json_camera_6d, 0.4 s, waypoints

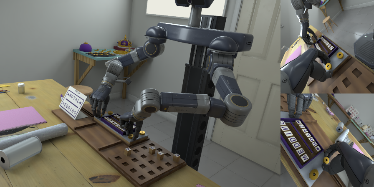R -194 99 1157, -13 95 27, -42 19 -89, 26, tips 15 27 124, 24 68 125, 6 68 125, -10 40 62, -22 41 55. L -34 173 986, -13 92 36, 48 38 -79, 27, tips 15 -27 124, 23 -69 126, 7 -68 125, -10 -40 62, -22 -40 55. Base. Camera 530, 10 -94 -32
{"right": {"position": [-0.194, 0.099, 1.157], "rotation": [0.897, 0.233, -0.375, -0.420, 0.192, -0.887], "gripper": 0.026, "thumb": [0.015, 0.027, 0.124], "index": [0.024, 0.068, 0.125], "middle": [0.006, 0.068, 0.125], "ring": [-0.010, 0.040, 0.062], "little": [-0.022, 0.041, 0.055]}, "left": {"position": [-0.034, 0.173, 0.986], "rotation": [0.869, -0.073, 0.490, 0.479, 0.377, -0.793], "gripper": 0.027, "thumb": [0.015, -0.027, 0.124], "index": [0.023, -0.069, 0.126], "middle": [0.007, -0.068, 0.125], "ring": [-0.010, -0.040, 0.062], "little": [-0.022, -0.040, 0.055]}, "base": [0.000, 0.000, 0.000]}

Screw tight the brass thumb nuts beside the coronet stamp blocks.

{"right": {"position": [-0.197, 0.099, 1.158], "rotation": [0.976, 0.035, 0.217, 0.199, 0.276, -0.940], "gripper": 0.028, "thumb": [0.014, 0.025, 0.124], "index": [0.024, 0.068, 0.125], "middle": [0.006, 0.067, 0.125], "ring": [-0.010, 0.040, 0.064], "little": [-0.022, 0.040, 0.057]}, "left": {"position": [-0.034, 0.174, 0.987], "rotation": [0.348, -0.266, 0.899, 0.925, 0.251, -0.284], "gripper": 0.027, "thumb": [0.015, -0.027, 0.124], "index": [0.023, -0.069, 0.126], "middle": [0.007, -0.068, 0.125], "ring": [-0.010, -0.040, 0.063], "little": [-0.022, -0.040, 0.056]}, "base": [0.000, 0.000, 0.000]}
